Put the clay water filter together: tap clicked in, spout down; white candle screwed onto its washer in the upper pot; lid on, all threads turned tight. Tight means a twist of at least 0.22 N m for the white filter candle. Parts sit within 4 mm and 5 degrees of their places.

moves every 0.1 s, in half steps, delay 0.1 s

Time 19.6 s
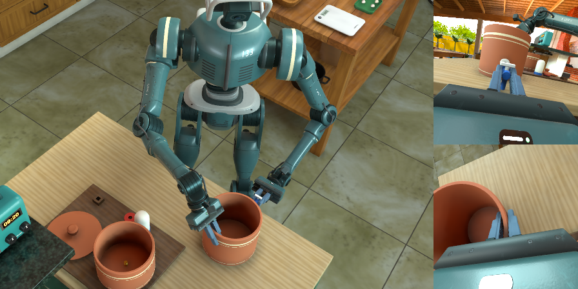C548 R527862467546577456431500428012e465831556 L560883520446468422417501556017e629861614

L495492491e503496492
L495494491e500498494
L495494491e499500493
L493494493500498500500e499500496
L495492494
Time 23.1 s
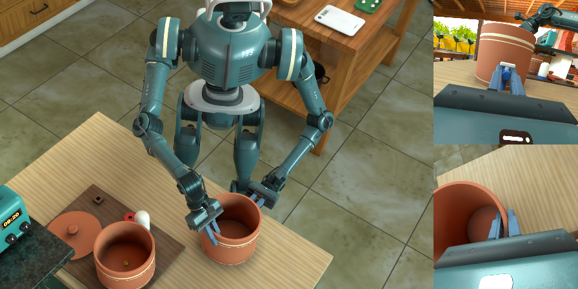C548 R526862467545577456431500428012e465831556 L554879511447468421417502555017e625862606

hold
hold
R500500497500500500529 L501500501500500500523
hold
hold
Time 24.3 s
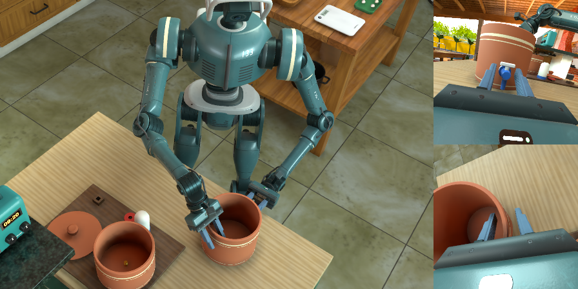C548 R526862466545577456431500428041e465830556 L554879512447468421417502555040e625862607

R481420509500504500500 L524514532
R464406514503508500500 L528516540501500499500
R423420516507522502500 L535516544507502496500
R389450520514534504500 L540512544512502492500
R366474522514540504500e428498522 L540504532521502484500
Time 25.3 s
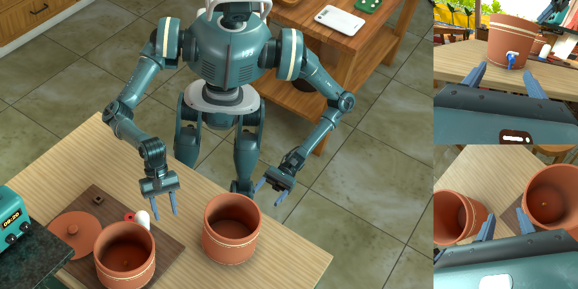C548 R479840476519585450405504470046e434825564 L570882525442505419419502558080e647846622

R360504524508544503500 L528488507532504476500
R360504524507544502500 L528488507532504476500e482514554
R361504526504544502500 L529490511532504476500
R361506526503542503500 L532492509531504475500
R361506526501544504500 L532492509532502476500
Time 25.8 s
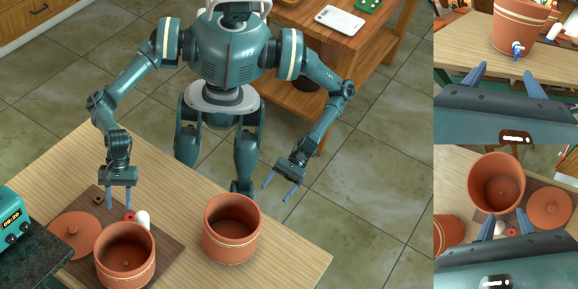C548 R446841481501587451400503505046e423824573 L577879527443536426421501562080e645846632

R364508526501542504500 L529490508531502477500
R369506525498542504500 L525490507525502480500
R380506523498538504500 L520492507521502484500
R409506518498530504500e486498518 L515496505516502488500
R439504513500520503500 L511496503510502493500
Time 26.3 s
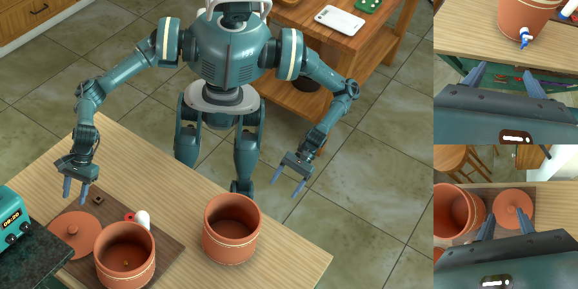C548 R408843488479587455410501544046e413821583 L585876529452565441423500563080e650841626

R470502506 L506500503506500497500
L503500500501500499500
R500500500499500501500
hold
hold
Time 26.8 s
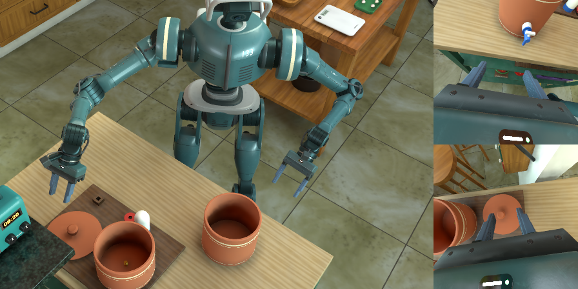C548 R403843489475587456413500549046e412821583 L586876529453568443423500564080e651840625

B500501501
B503505509
L500500500 B509513522
B514521535
B516525540
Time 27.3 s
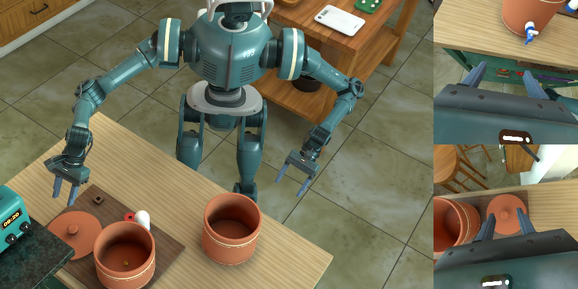C548 R411843482477586455411500546046e420821574 L593875530455568441420500561080e656840628

B514523536
R497498503 B510516525
hold
hold
hold
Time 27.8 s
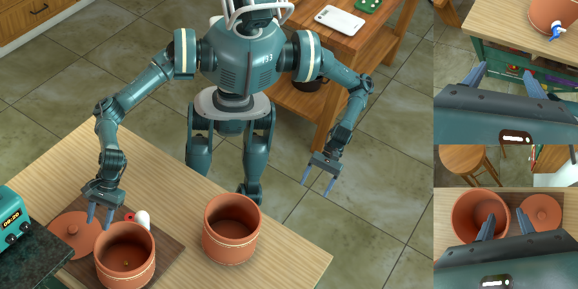C548 R436843465481586453407500537046e432821560 L612876530461567438415499553080e663840633

hold
hold
hold
R500500500
hold
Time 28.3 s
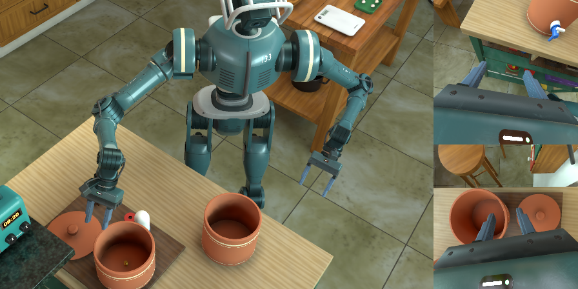C548 R434843466481586453407500537046e431821561 L610876530461568438415500553080e662840633

L500500500
hold
hold
R500512497
R500528494
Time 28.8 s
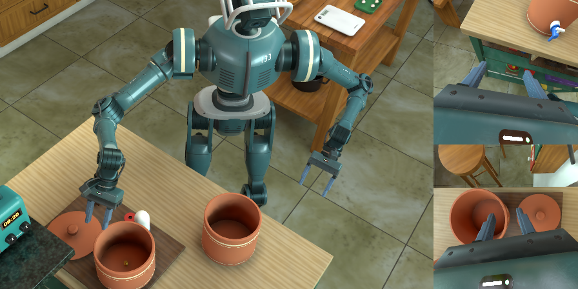C548 R434843466481586453407500537046e431821561 L610876530461568438415500553080e662840633

R500552492
R501570489
R501574486
R499568487
R498556489500500500500
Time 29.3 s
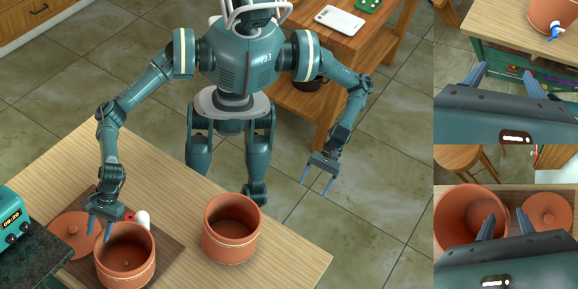C548 R434858463481586453407500537046e433825561 L610876530461568438415500553080e662840633

R499552490
R498544491
R496538493
R499524496
R500512497
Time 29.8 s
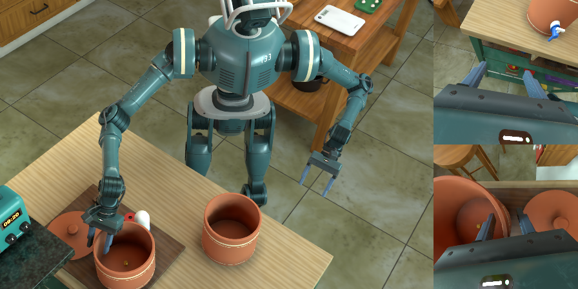C548 R434870460481587454407500537046e436829560 L610876530461568438415500553080e662840633

R500502500
hold
R500502500500500500460
R500502500500500500460
R500502500500500500460
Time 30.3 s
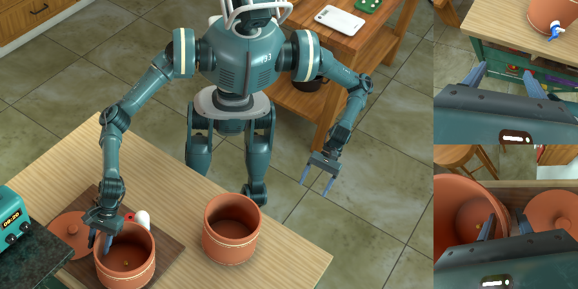C548 R434871460482587454407500537032e437829560 L611876530461568438415500553080e662840633

hold
hold
R499500499
hold
R499498499497504497500
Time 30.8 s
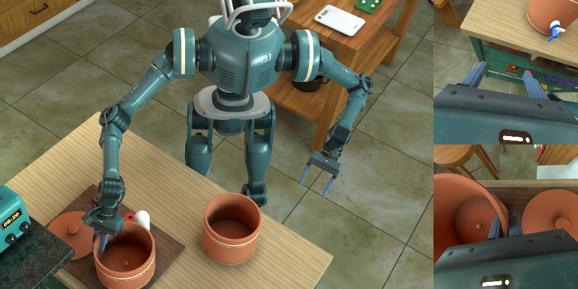C548 R434871460482587454407500537012e437829560 L611876530461568438415500553080e662840633

R500494497495508491500
R501484499491512481500
R503468497489518473500
R510434496489512473500
R521388497490500480500
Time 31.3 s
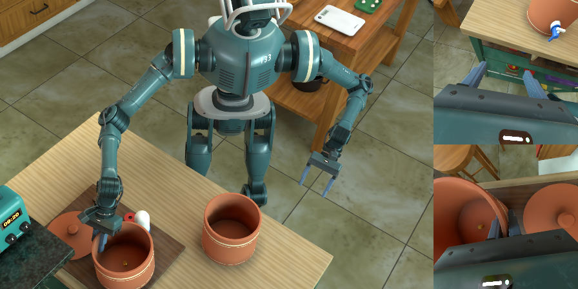C548 R433870460485587454411509546013e436830561 L610876530461568438415500553080e662840633

R534356504492490485500
R538358506494486487500
R545366505495484488500
R549380507496482490500
R566386510495480491500
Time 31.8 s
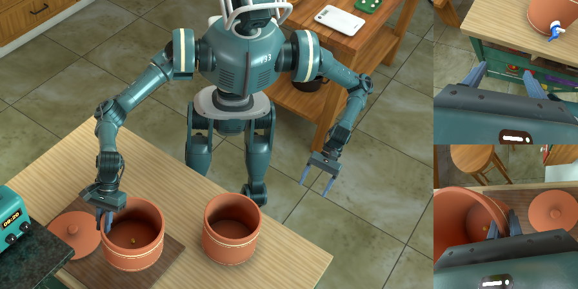C548 R441840461493587452408512536015e434820558 L610876530461568438415500553080e662840633

R581398515495480488500e517482477
R598420519496480487500e522492477
R608442521498480489500
R618462523496480490500
R621476526498480489500
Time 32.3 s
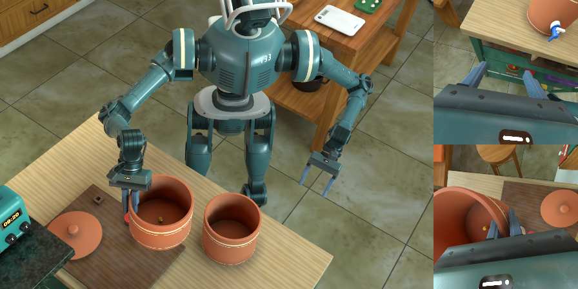C548 R464822465502587451403512519015e439815552 L610876530461568438415500553080e662840633

R618486525498482489500
R619490524499482490500
R619492524501482489500
R618492525501482489500
R618492525499482487500
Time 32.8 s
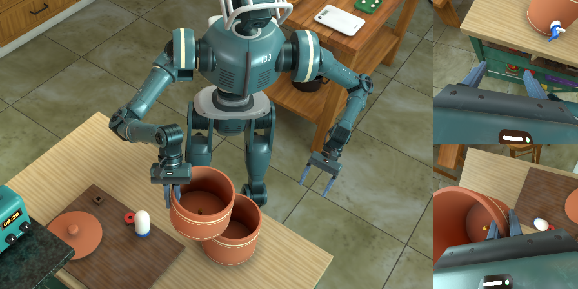C548 R497823472511587452401513501015e450818545 L610876530461568438415500553080e662840633

R613494527499482487500e550520481
R597494523501486489500e546520485
R570494518501490489500e532512490
R536490510502494490500e513504496
R515488508e503502500
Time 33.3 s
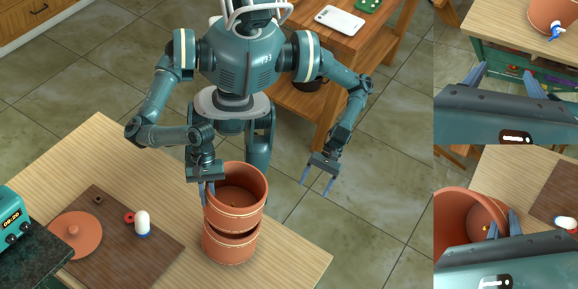C548 R518824476517586452401513490015e461820541 L611876530461568438415500553080e662840633

hold
R501488504501500486500
R501488504502500485500
R501488504505500485500
R503486506504500486500
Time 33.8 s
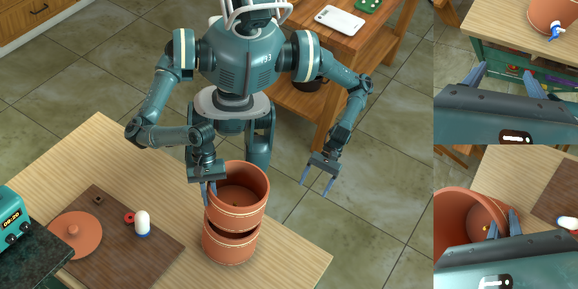C548 R518824476519586453402516489015e460821541 L610876530461568438415500553080e662840633

hold
R503488506
R501488504503502489500
hold
R503488506502500487500
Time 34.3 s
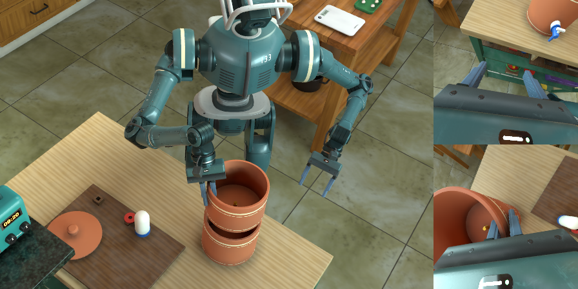C548 R518824476520586453402517490015e460821541 L610876530461568438415500553080e662840633

R503500506503498489500
R504514504505500490500
R504526504506500492500
R505528506506500492500
R503522506
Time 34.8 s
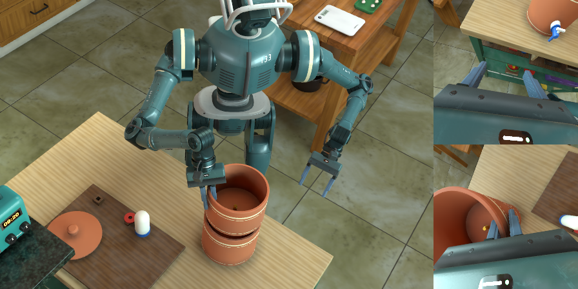C548 R519830476519587455402517490015e460823542 L610876530461568438415500553080e662840633

R503516506
R503512506503498492500
R503508506502496496500
R501502504501494499500
R500498506500494500500
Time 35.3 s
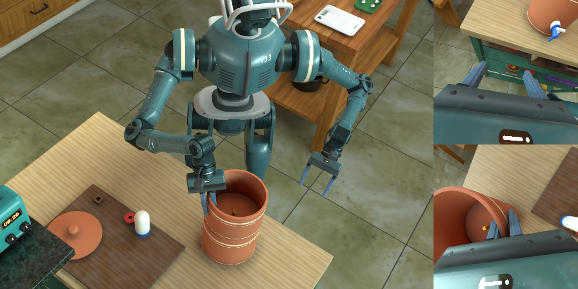C548 R519836476519587455402515488015e460826543 L610876530461568438415500553080e662840633

R500496506501496501500
hold
hold
R500490503502500490500
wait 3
R501498501500500500529
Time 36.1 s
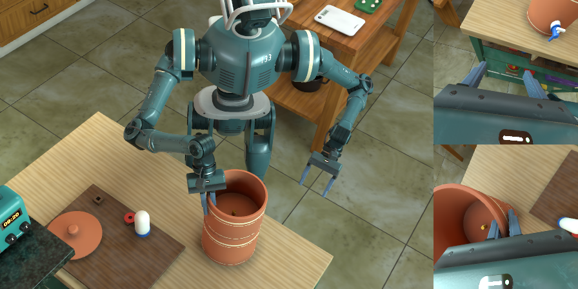C548 R518836477517588456402512485014e459825543 L611876530461568438415500553080e662840633

hold
hold
hold
hold
hold
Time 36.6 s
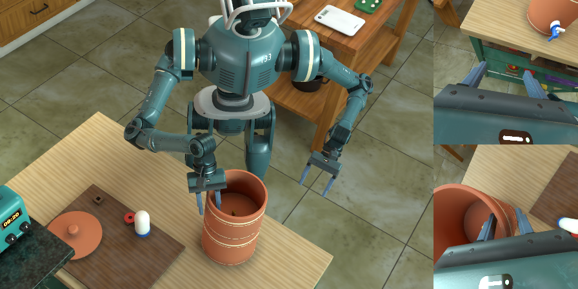C548 R519836477517588455402511485043e459825543 L610876530461568438415500553080e662840633

hold
hold
R500484503498500504520
R500464506498500507500
R497430508e499452482
R487410512501498501500e481424482
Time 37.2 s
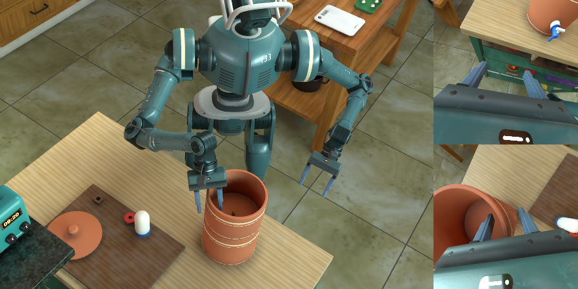C548 R518832477515588455402509485057e460823542 L610876530461568438415500553080e662840633

R454412523507496505500e446404497
R419434533512492508500e426408516
R399486538518490511500e419448536
R396534537521488511500e420480549
R403570536519488509500e424500556
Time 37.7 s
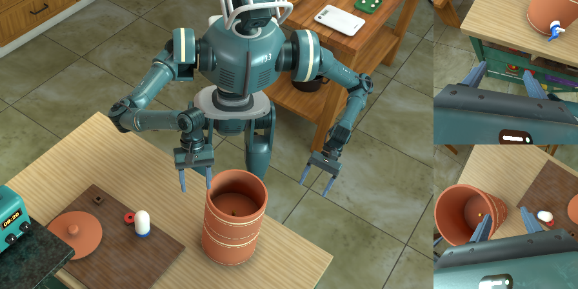C548 R504816484512592462402505481063e446804544 L610876530461567438415500553080e662840633

R411584533518488508500e436516555
R415592531519488509500
R419594530518490511500
R421594529517490509500
R421596529517490509500
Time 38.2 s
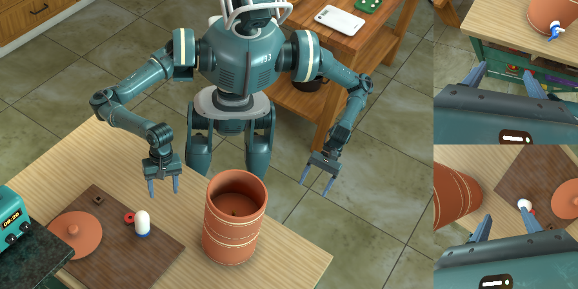C548 R478840493506598481404500470063e428809560 L611876530461568438415500553080e663840633

R422596527515490508500
R422598527515490508500
R427590526515490508500
R435578524515490508500
R450562519511492506500
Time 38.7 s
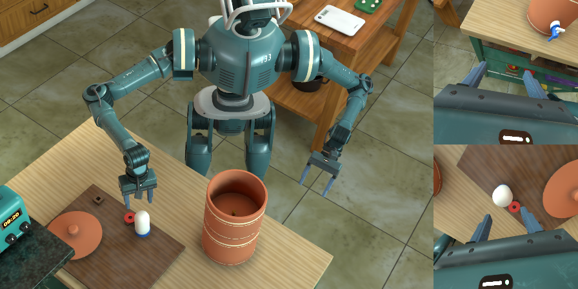C548 R459865500500600495408498461063e423813569 L610876530461568438415500553080e663840633

R468540513506496503500
R484520506503498503500
R493506501
hold
R500500500
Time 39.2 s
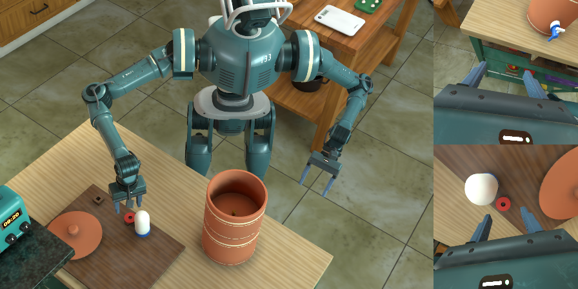C548 R452872502497600499409497458063e422814570 L610876530461568438415500553080e663840633

hold
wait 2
R501518501501500499500
R506538503502500496500
R508556503502500496500
R507560502500500497500
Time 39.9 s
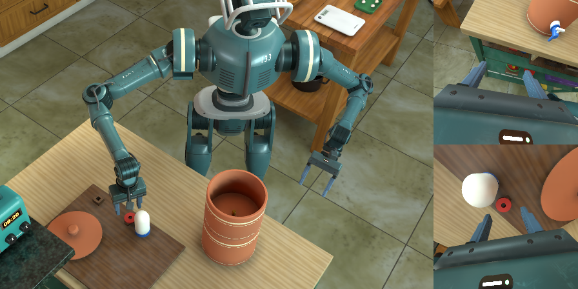C548 R453876502498600500409498458063e422815570 L611876530461568438415500553080e663840633

R504554502
R501542501
R500524500
R500508500
hold
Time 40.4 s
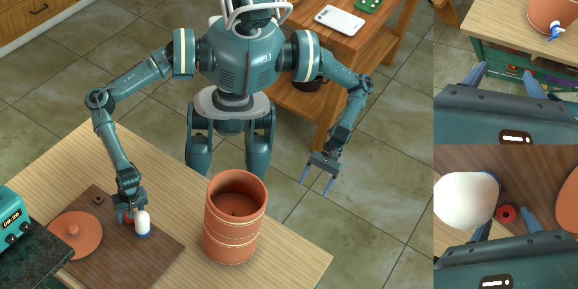C548 R454888503500600500409500458063e424819570 L610876530461568438415500553080e663840633

hold
R500500500501500499475
hold
hold
hold
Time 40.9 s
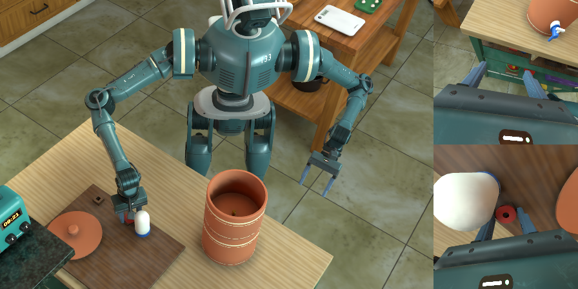C548 R454888503500600501409500458044e424819570 L610876530461568438415500553080e663840633

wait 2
R500496500
R500480500
R500458500
R500436500
R499418499
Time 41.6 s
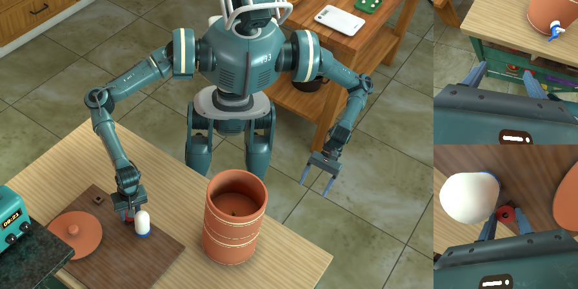C548 R454884503500600500409500458040e423818570 L610876530461568438415500553080e663840633

R499398499
R500382500
R500372500500500500500
R501368499
R507370499
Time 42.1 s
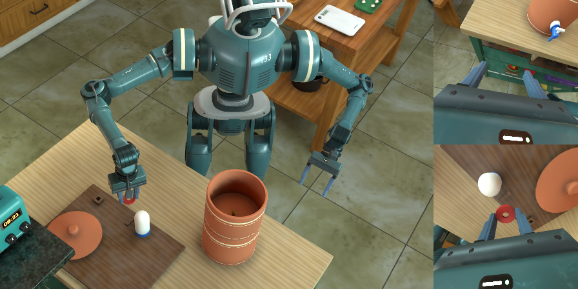C548 R454857503500600500409500458040e421810570 L610876530461568438415500553080e663840633

R516372497e513452469
R533378492e519436461
R553386487e526424457 Le499502501
R579402483e539422451
R599422481e549422450
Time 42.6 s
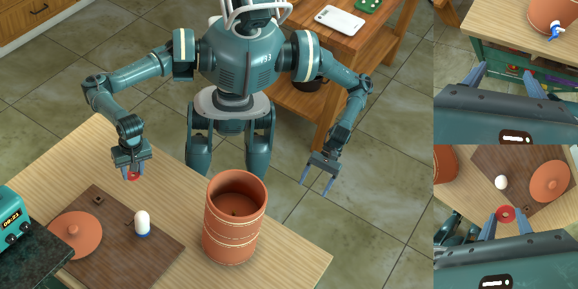C548 R462821501500600500409500458040e427792559 L610875530461568438415500553080e662840633

R614446477e557422453
R623466475e567422455
R627482474e576448450
R626496475e582474447
R629506472e590488448
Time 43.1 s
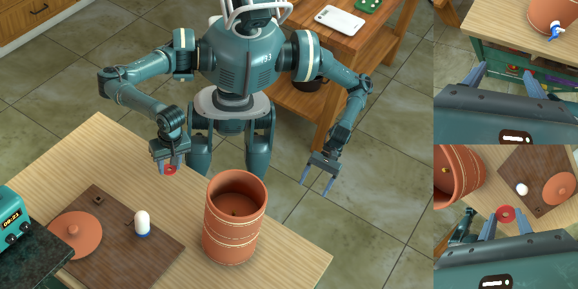C548 R489811496500600501409500459040e442777549 L611876530461568438415500553080e662840633

R627510474
R627516476
R624526476499498499500
R607546478
R589560482
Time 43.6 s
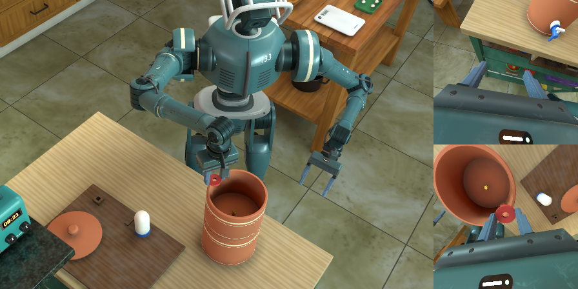C548 R523814489500600501409500458040e468775537 L611876530461568438415500553080e662840633

R561556487
R539538492
R519522497
hold
R500502500
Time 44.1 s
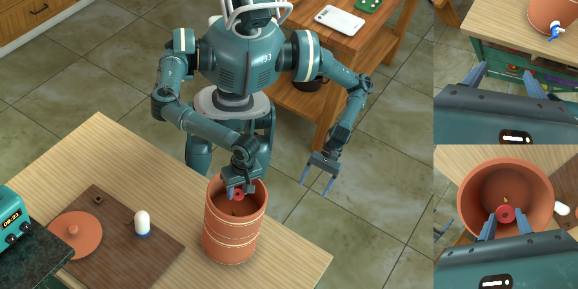C548 R538825486500600501409500458040e481780533 L611876530461568438415500553080e662840633

hold
hold
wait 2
R500524500
R499550499
R497574497
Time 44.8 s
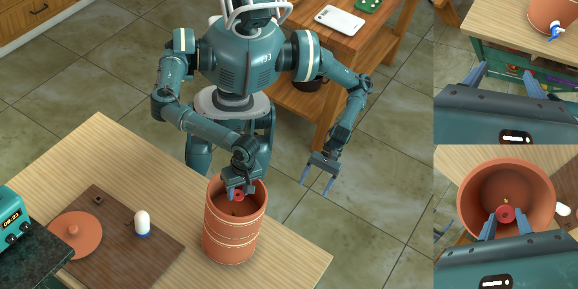C548 R538827486500600500409500458040e480781533 L611876530461568438415500553080e662840633

R497580497
R500566500
R500546500
R500532500
R500530500
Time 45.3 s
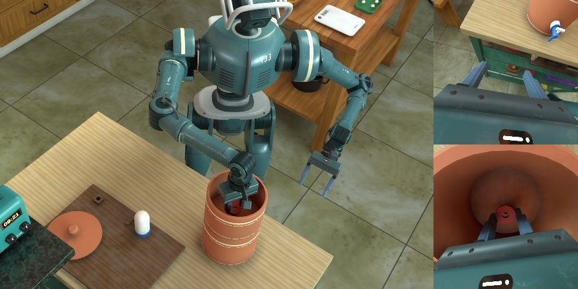C548 R538844486500600501409500458040e479790532 L610876530461568438415500553080e662840633

R500528500
R500526500
R500516500
hold
hold
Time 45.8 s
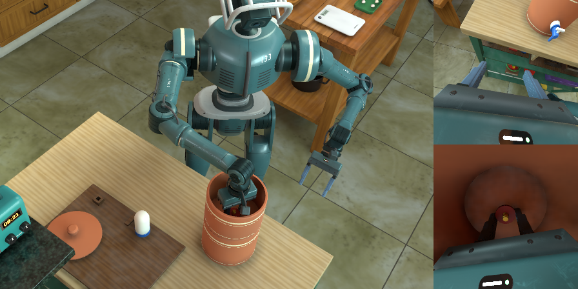C548 R538851486500600500409501458040e479793532 L610876530461568438415500553080e662840633

R501500501500500500513
hold
R500500500
hold
hold
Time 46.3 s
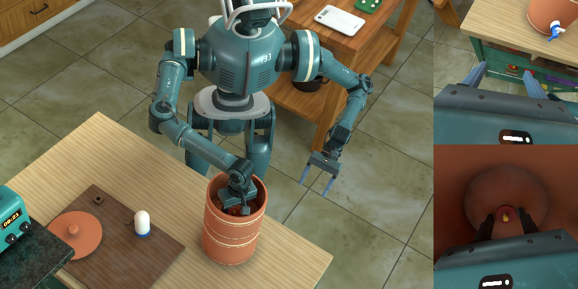C548 R538851486500600500409500458053e478793532 L610876530461568438415500553080e662840633

hold
R500480500500500500522
R500454500
R500422500
R497396500500502500500
R486382502
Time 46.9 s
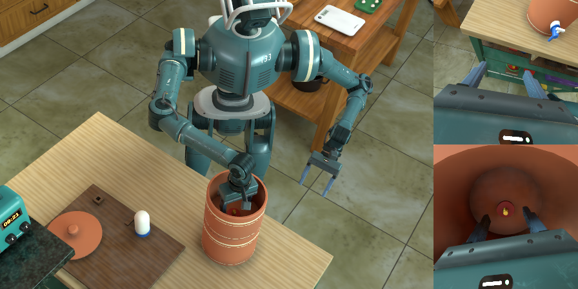C548 R537839486500600500409500458075e479786533 L610876530461568438415500553080e662840633

R467384503500504500500
R437396505500510500500
R412418507500512500500
R389448509501512501500
R379474510501512501500
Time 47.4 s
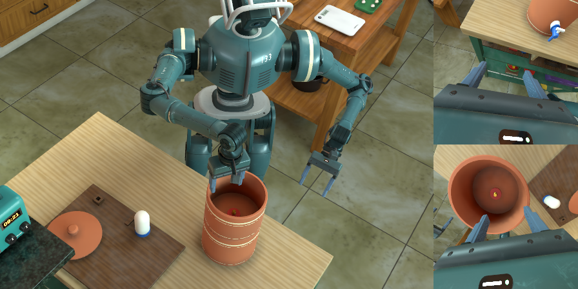C548 R525814487501600500407500464075e470776536 L611876530461567438415500553080e662840633

R374500510500514500500e403502536
R375520511500514500500
R383548511501514501500
R398572509501514501500
R409592507501514501500
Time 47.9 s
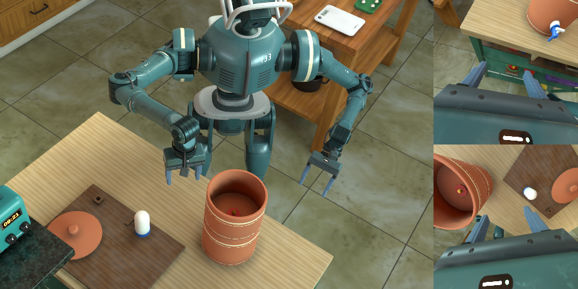C548 R491818490500600500403500476075e443780547 L610876530461567438415500553080e662840633

R422602506500512500500
R430610507500512500500
R437610505500512500500
R443608506500512500500
R450596505499510501500
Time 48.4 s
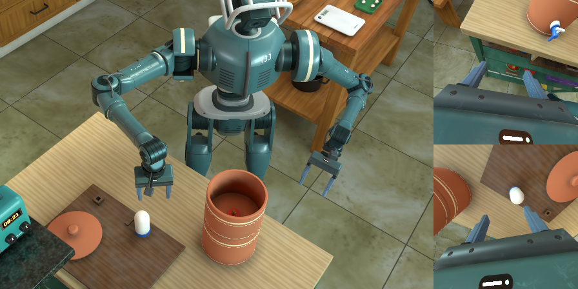C548 R472845491500600500401500488075e431793555 L610876530461568438415500553080e662840633

R462574502499508501500e485522513
R474550502500506500500e493510507
R487524501
hold
R500500500
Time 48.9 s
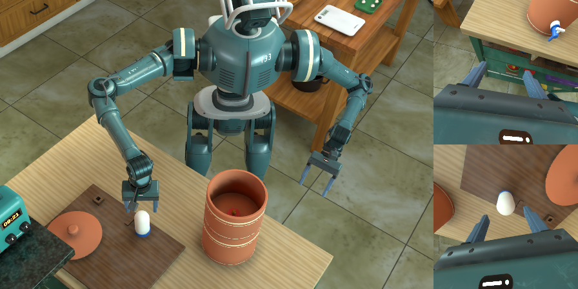C548 R465860492500600500400500493075e429796557 L610876530461568438415500553080e662840633

R500500500
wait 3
R500518500
R501538501
R501556501
R501562501499498501500
